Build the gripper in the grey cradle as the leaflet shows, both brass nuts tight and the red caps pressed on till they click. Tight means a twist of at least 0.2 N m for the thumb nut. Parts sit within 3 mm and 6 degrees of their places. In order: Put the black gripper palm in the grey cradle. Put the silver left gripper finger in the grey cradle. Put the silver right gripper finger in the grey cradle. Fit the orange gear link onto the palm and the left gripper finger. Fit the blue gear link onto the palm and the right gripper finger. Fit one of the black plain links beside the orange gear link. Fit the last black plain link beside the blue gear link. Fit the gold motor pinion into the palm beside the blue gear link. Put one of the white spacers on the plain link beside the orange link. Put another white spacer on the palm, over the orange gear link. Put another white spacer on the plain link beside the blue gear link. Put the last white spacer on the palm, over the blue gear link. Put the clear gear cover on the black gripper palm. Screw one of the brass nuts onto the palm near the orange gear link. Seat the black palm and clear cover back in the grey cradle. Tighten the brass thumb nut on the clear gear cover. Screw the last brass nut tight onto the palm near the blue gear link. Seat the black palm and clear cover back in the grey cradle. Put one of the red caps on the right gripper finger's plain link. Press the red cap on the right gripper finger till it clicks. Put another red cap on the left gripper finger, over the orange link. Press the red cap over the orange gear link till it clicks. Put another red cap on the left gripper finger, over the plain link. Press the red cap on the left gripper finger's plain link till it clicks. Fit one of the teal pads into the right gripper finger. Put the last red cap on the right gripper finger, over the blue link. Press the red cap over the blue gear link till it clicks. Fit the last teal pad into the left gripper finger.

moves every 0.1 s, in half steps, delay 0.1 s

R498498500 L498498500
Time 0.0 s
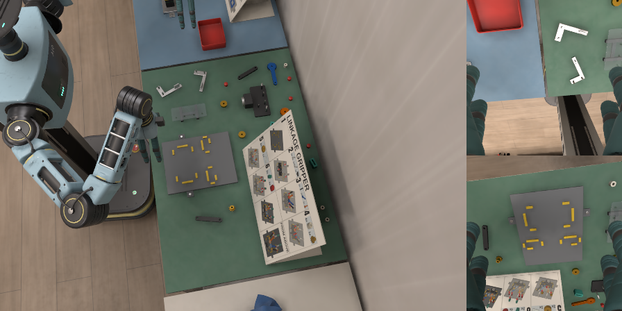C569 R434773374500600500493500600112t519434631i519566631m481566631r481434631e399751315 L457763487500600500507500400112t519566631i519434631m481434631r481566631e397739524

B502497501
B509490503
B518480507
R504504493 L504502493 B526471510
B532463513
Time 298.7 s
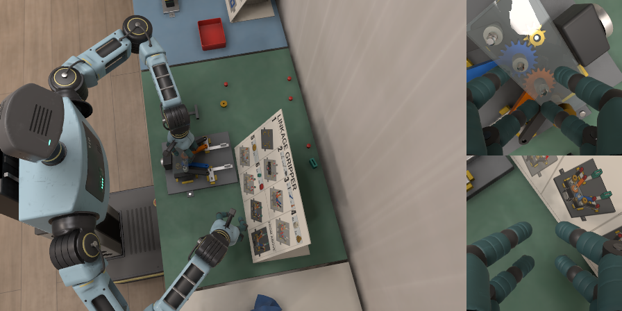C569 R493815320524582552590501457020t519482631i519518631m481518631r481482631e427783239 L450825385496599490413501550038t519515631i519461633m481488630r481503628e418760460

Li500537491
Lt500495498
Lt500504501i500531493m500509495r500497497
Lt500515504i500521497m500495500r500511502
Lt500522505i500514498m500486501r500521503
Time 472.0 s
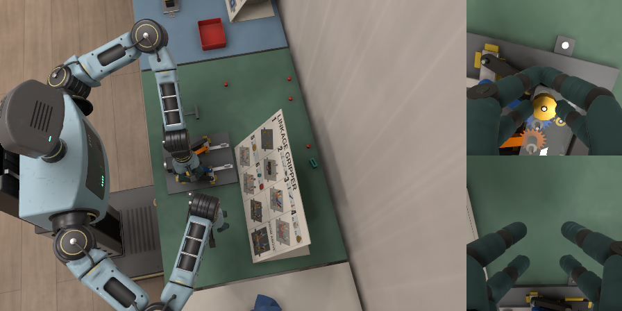C569 R476815317501600498401500483030t518477631i519523631m481523631r481477631e448760247 L457827363506598483406500465000t519502630i519493631m481483630r481517631e436732435

hold
hold
L499498502500504500500
hold
hold
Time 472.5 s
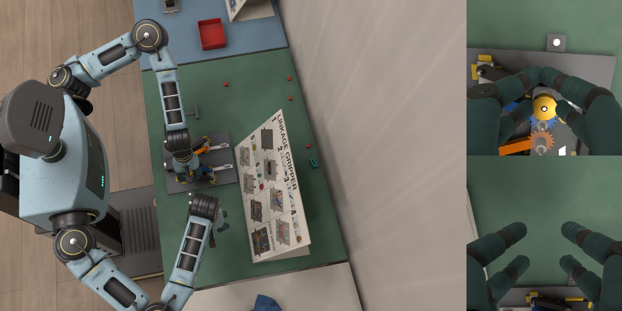C569 R476816317501600498401500483030t518477631i519523631m481523631r481477631e448760247 L456827362504598482403500478000t519502630i519493631m481483630r481517631e436733435

hold
L496498501500526500500
L492498502500550500500
L490498502500568500500
L490498502500572498500e502514501
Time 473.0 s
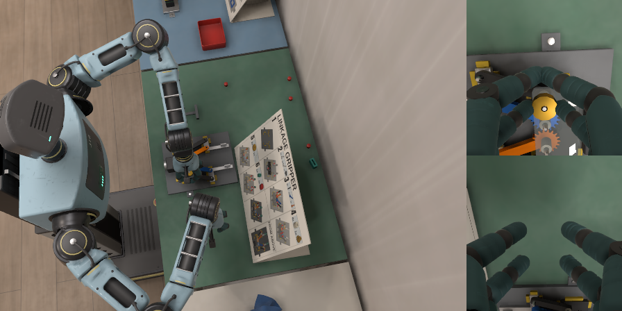C569 R476816317501600498401500483030t518477631i519523631m481523631r481477631e448760247 L456827362502598481401499488000t519502630i519493631m481483630r481517631e436734436

L492498502500554500500
L494498501500534500500
hold
hold
hold
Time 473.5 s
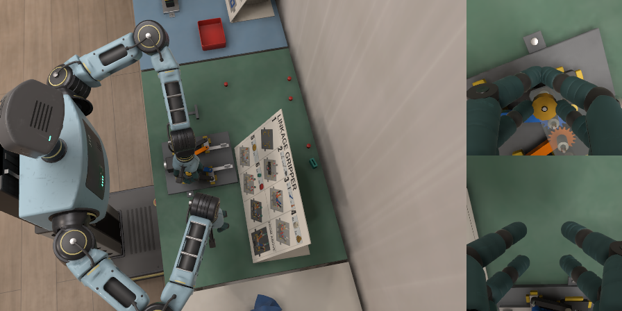C569 R476816317501600498401500483030t518477631i519523631m481523631r481477631e448760247 L455827362496598482402499520000t519502630i519493631m481483630r481518631e436736436

hold
L497498503500526498500
L493498504500550498500
L491498504500570500500
L490498500500574500500
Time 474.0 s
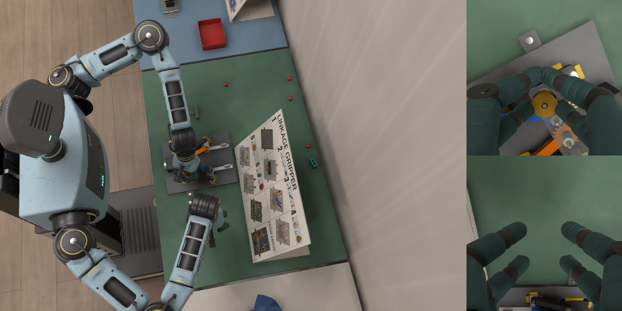C569 R476816317501600498401500483030t518477631i519523631m481523631r481477631e448760247 L455827363494598482404500529000t519502630i519493631m481484630r481517631e436736437

L489498498500556500500r500467481
hold
hold
hold
hold
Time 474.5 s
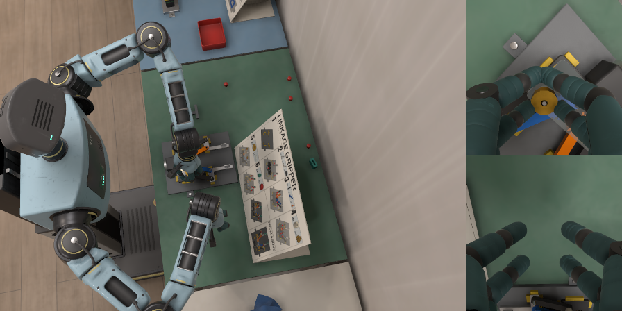C569 R477816318501600498401500483030t518477631i519523631m481523631r481477631e448760247 L454827364489598485419500559000t519502630i519493631m481485630r481516630e436739437

hold
Lt500480487m500531482r500468481
Lt500489493i500522486m500523489r500476488
Lt500508500i500500497m500505498r500494497
Lt500521501i500484500m500492501r500507500
Li500481501m500490501r500509500
Lt500515501m500490501r500509501
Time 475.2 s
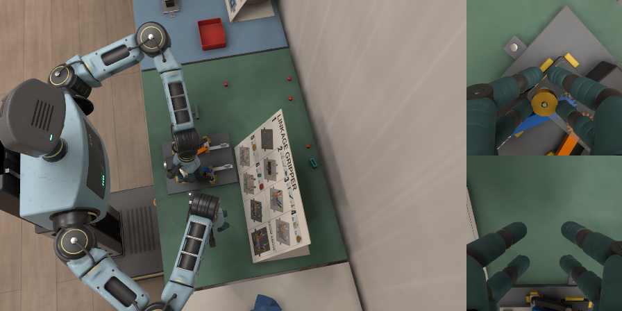C569 R476815317501600498401500483030t518477631i519523631m481523631r481477631e448760247 L453827364489598485420500560012t519515630i519487630m481480630r481520630e436739436

Lm500494501r500506501
Lm500498500r500502500
hold
Lm500501500r500499500
hold
hold
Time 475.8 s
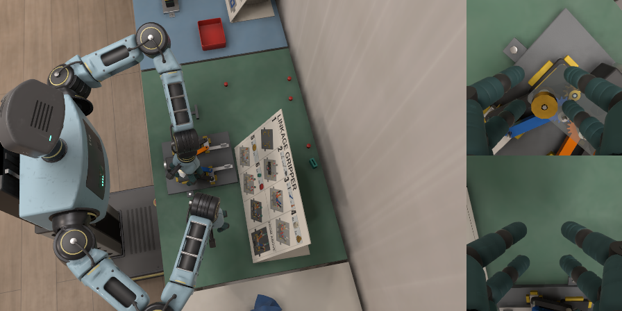C569 R476816317501600498401500483030t518477631i519523631m481523631r481477631e448760247 L453827363489598485420500560034t519525631i519475631m481474631r481526631e436739436

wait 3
L499500502
hold
hold
L501498498500458500500e498488500
L507496496500416500500
L511496495500382500500
L512498497500370500500e495466495
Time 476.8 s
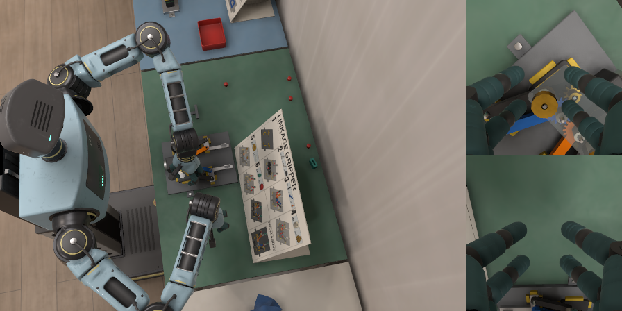C569 R477815317501600498401500483030t518477631i519523631m481523631r481477631e448760247 L454827363491598484411500545034t519525631i519474631m481474631r481525631e436738436

L513498501500366498500e497466486
L513498503498370499500e498466482
L509498504498404499500
L503498503498444500500
hold
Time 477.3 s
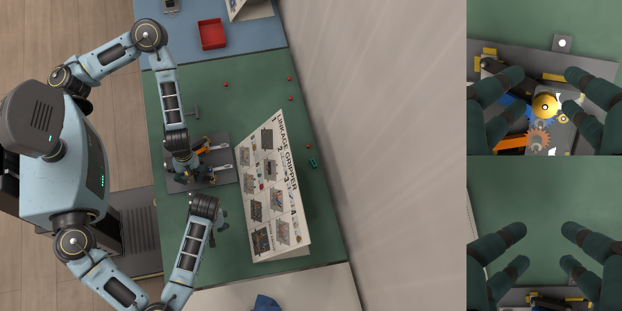C569 R476816317501600498401500483030t518477631i519523631m481523631r481477631e448760247 L457827363507598483407500462034t519525631i519474631m481474631r481525631e435731434

L498500500
hold
hold
Lt500495500i500505500m500505500r500495500
L496502501500498498500
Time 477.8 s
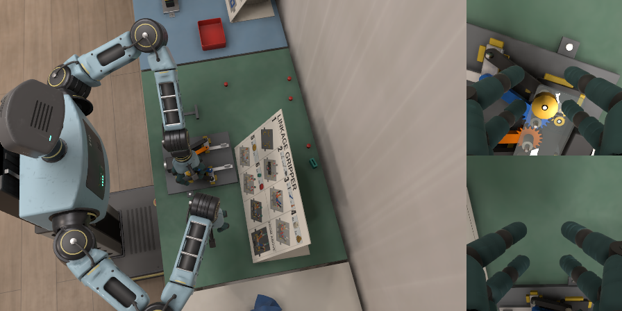C569 R476816317501600498401500483030t518477631i519523631m481523631r481477631e448760247 L457827363509598483412500453034t519525631i519474631m481475631r481525631e435730434

Li500505500m500505500r500495500
Lt500495500i500505500m500505500r500495500
Li500505500m500505500r500495500
Lt500495500i500505500m500505500r500495500
Lt500495500i500505500m500505500r500495500
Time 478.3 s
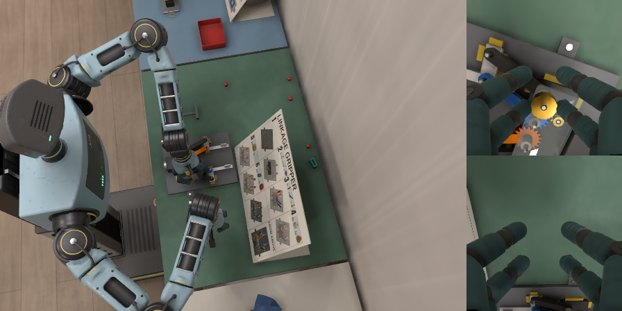C569 R476815317501600498401500483030t518477631i519523631m481523631r481477631e448760247 L457827363509598483412500452020t519518631i519481631m481481631r481519631e435730434

Lt500495500i500505500m500500499r500501500
Lt500495500i500505500m500499500r500501500
Lt500495500i500505500
Lt500495500i500505500
Lt500495500i500505500
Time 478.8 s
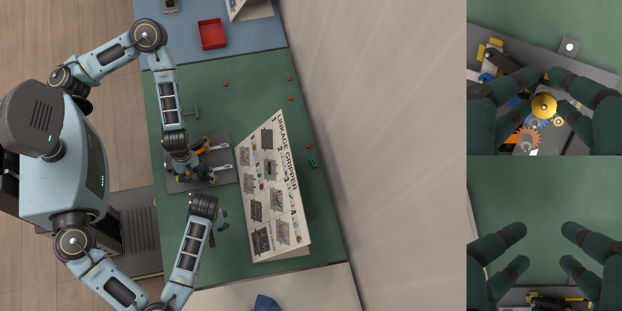C569 R476816317501600498401500483030t518477631i519523631m481523631r481477631e448760247 L457827363509598483412500452004t519510631i519489631m481481631r481519631e435730434

Lt500495500i500505500
Lt500499500i500501500m500502500r500498500
L498500500500502500500t500494497i500510495m500512496r500488496
L498500500500506500500t500486493i500521488m500525490r500476490
L496500501500516500500t500480487i500531479m500534481r500466481
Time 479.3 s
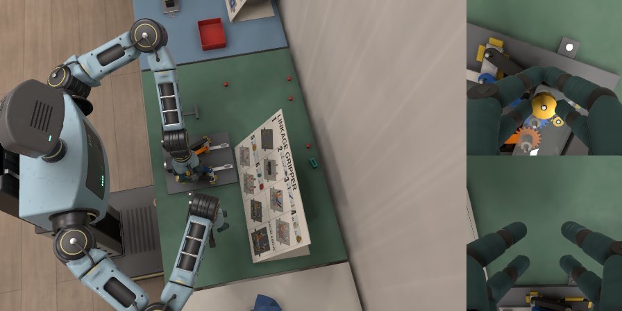C569 R476816317501600498401500483030t518477631i519523631m481523631r481477631e448760247 L457827363509598483412500452000t519505630i519495630m481484631r481516631e435730434

L494498499500532500500t500480487i500531478m500534480r500466480
L491498498500556500500t500480487
L487498499500578500500
L487500499500592500500m500534479
L487498497498594500500m500533480
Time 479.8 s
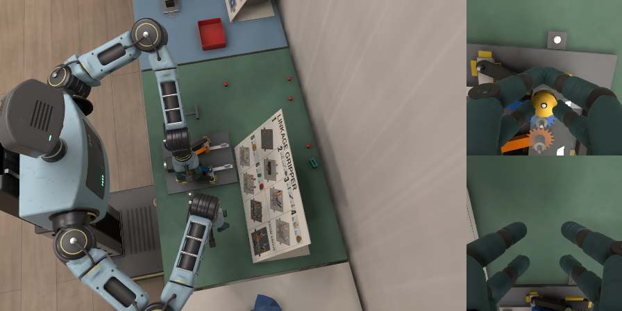C569 R476815317501600498401500483030t518477631i519523631m481523631r481477631e448760247 L456827363504598482403500476000t519503629i519496630m481486630r481514630e435732435

L490498494498570500500
L494498491498542499500i500531477
Lm500529482r500471482
Lt500485491i500534475m500522486r500481488
hold
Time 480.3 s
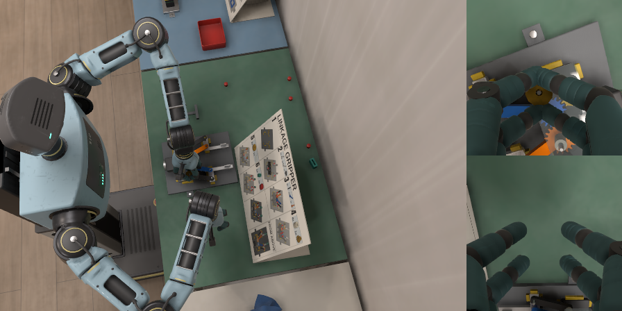C569 R476815318501600498401500483030t518477631i519523631m481523631r481477631e448760247 L454827365497598482402500518000t519498626i519493631m481496626r481503624e435735437

Lt500506505i500504499m500496504r500510508
Lm500496505
Li500504499m500498503r500511509
Lt500516501i500490498m500487502r500510504
Lt500520500i500482499m500478501r500516502
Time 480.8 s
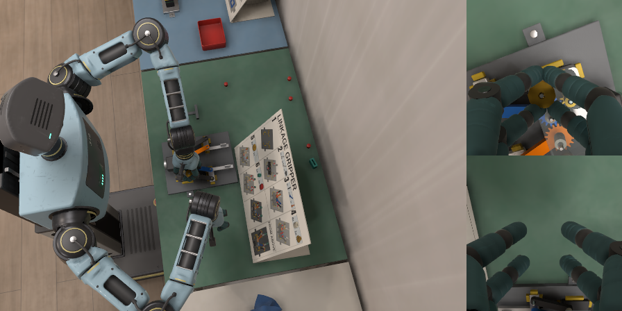C569 R477816318501600498401500483030t518477631i519523631m481523631r481477631e448761247 L455827364496598482402500519000t519506631i519492632m481494630r481512629e435735437

Lt500518500m500479501
hold
Lm500496500
Lr500502501
Lr500500501
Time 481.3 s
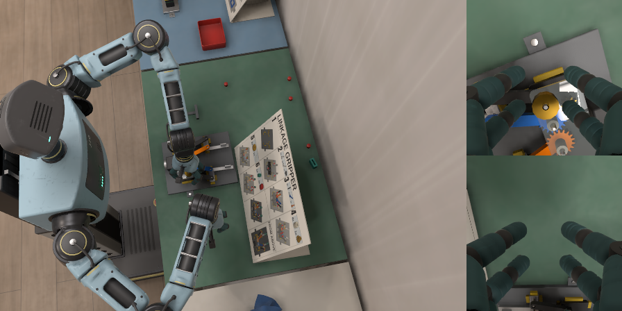C569 R476815317501600498401500483030t518477631i519523631m481523631r481477631e448760247 L455827362496598481402500519034t519526631i519475631m481474631r481526631e436736436

hold
Lr500499500
hold
hold
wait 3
Rt500493500i500507500m500507500r500493500 L499496502t500507500i500493500m500494500r500507501
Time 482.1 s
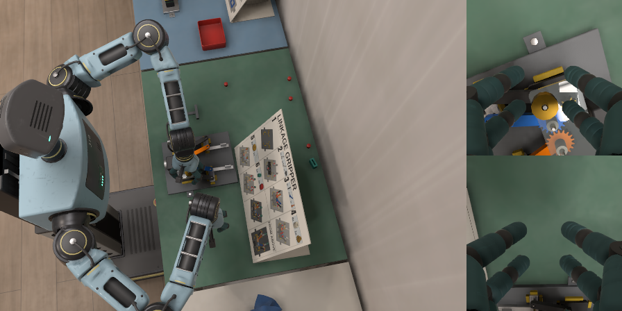C569 R476815317501600498401500483030t518477631i519523631m481523631r481477631e448760247 L455827363496598481402500519035t519526631i519474631m481474631r481526630e436736437

Rt500481500i500519500m500519500r500481500 L499490502t500512500i500488500m500488500r500513501
Rt500470500i500530500m500530500r500470500 L499478502
Rt500471500i500530500m500530500r500470500 L498468500500500500500r500507500e494480501
Rr500479499 L498464500
L499464502502496500500i500498500
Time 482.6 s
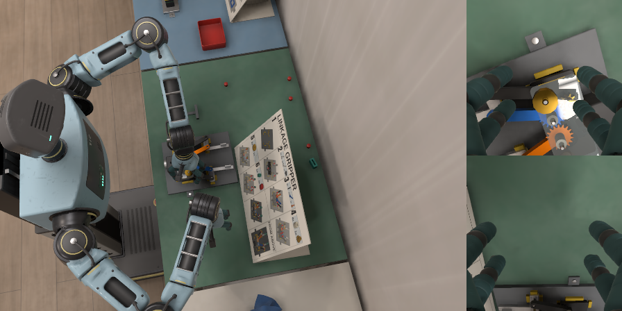C569 R477815317501600498401500483090t518445632i519552632m481552632r481448632e448760247 L455823363496598481402500519057t519537632i519463631m481463631r481538631e435734437

Rm500504499 L507468511506478499500
R497500503 L515474521514454499500
R486500510 L531478536527418502500
R472500521 L545482549537388507500e505458453
R447500538502502500500 L551484556543370514500
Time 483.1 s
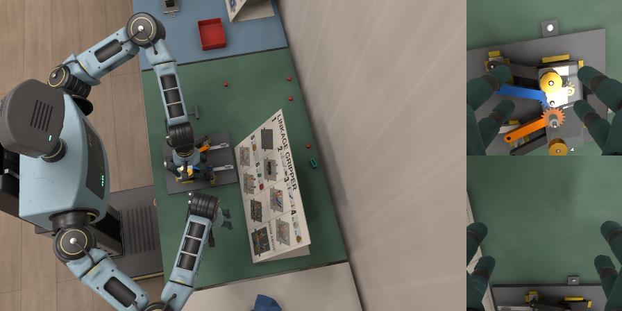C569 R476816318501600498401500483101t518441631i519559631m481559631r481442631e449760247 L458818367500599490400499491059t519537631i519462631m481462631r481538631e434728436

R427500555504502499500 L553488555544364520500
R411500573505502497500 L547494548542370527500
R402500588 L541500541537378534500
R402500598506502499500 L536506537531384542500
R411500600506500499500 L531510534524390546500
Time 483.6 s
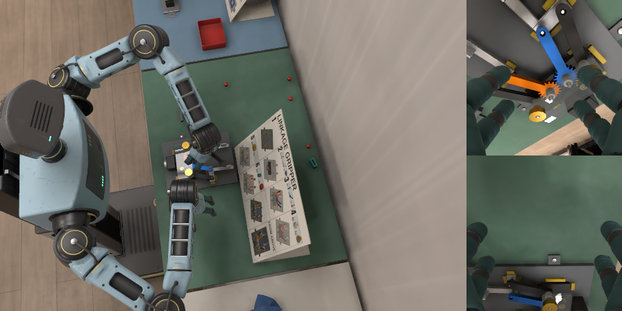C569 R461816331503600500401503484101t518441631i519559631m481559631r481441631e452763253 L468817377480597511445499416059t519537631i519462631m481462631r481538631e437727426

R430500601508500498500 L528514530516398548500
R448500599508500498500 L523514527509408545500e517584496
R464504604506502499500 L516514523505426536500e513572501
R473508608505502497500 L511512518500444527500
R478512612507502496500 L505508511500466516500
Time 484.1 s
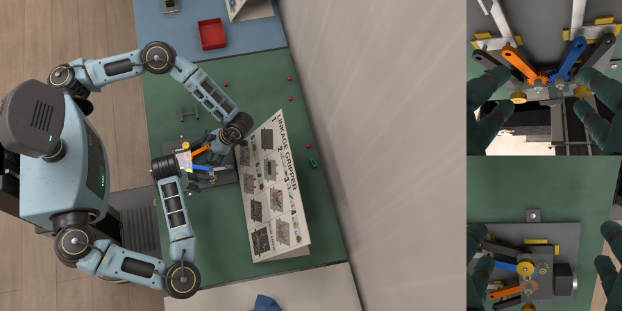C569 R449816351504600503401504485101t518441631i519559631m481559631r481441631e460768272 L472819382449586496507500400059t519537631i519462631m481462631r481538631e441741423

R480514612
R482514605507500496500 L499500502
R484514596507500496500
R488510577
R491508556
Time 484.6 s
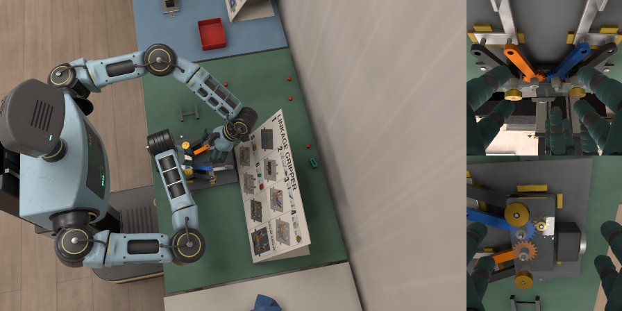C569 R446819372506600507401507486102t518441631i519559631m481559631r481441631e462771293 L473820383445583490518500402059t519537631i519462631m481462631r481538631e442745423

R495504532
R497502515
hold
hold
hold
hold
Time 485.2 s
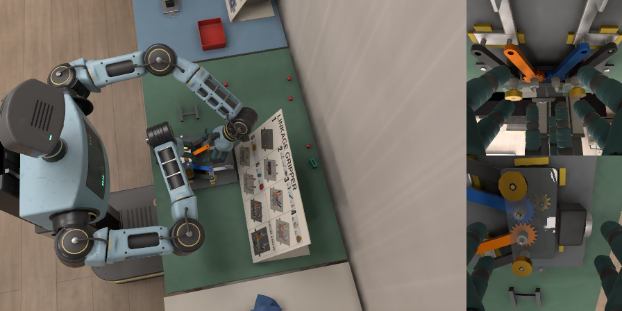C569 R445820377507599508401508486102t518441631i519559631m481559631r481441631e461771300 L473820383445583490518500402059t519537631i519462631m481462631r481538631e442745423

hold
L498498499
L497498497
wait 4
R498516500
R498534500
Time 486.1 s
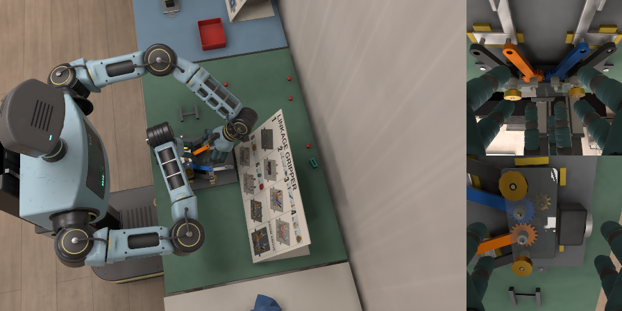C569 R446820378507599508401508486102t518441631i519559631m481559631r481441631e461771300 L473820383445583490518500402059t519537631i519462631m481462631r481538631e442745423

R498542499
R498540499500502500500
R498534499
R498528499
R498520500
